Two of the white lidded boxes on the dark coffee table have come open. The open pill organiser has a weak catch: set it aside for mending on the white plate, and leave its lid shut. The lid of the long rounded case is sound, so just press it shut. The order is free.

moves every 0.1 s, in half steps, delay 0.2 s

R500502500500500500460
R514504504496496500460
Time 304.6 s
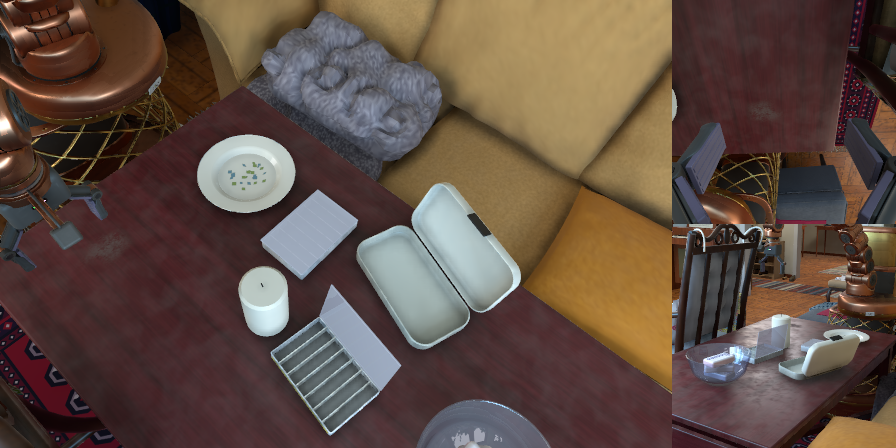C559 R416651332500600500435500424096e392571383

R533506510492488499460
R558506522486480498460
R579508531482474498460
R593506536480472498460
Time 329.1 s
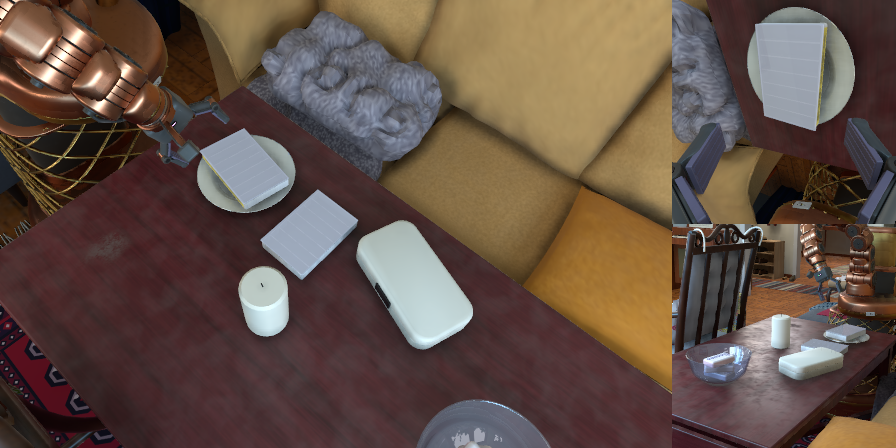C559 R450673396539587532433550445096e378586391

hold
hold
hold
hold
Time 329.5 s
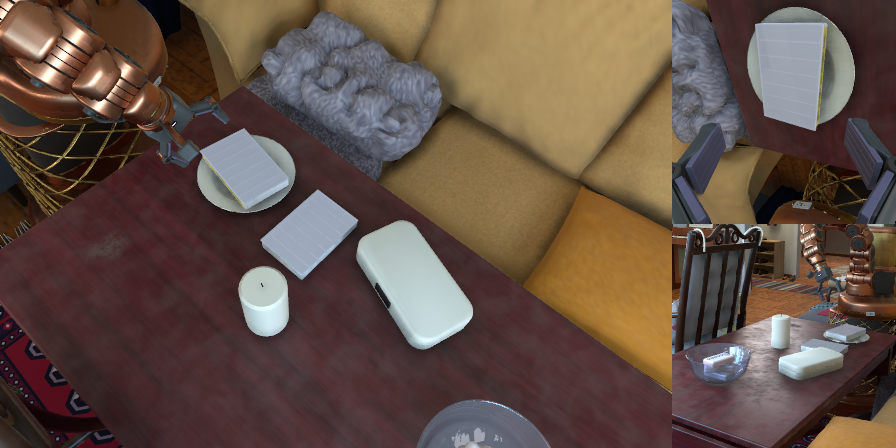C559 R450673396539587532433550445096e378586391

done
